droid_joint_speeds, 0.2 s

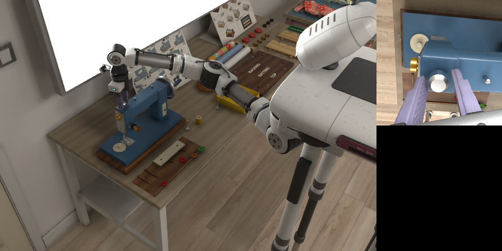R joints 17 98 -82 56 92 -101 -159, 885 128 279, 0 0 -100, 32 -95 0, 33. Torso joints 636. Base. Camera -81 960 1266, 45 -59 -66, -79 -61 0

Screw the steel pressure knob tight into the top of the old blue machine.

[0.00, 0.00, 0.00, 0.00, 0.00, 0.00, 0.00, 0.74, 0.000, 0.000, 0.000, 0.00]
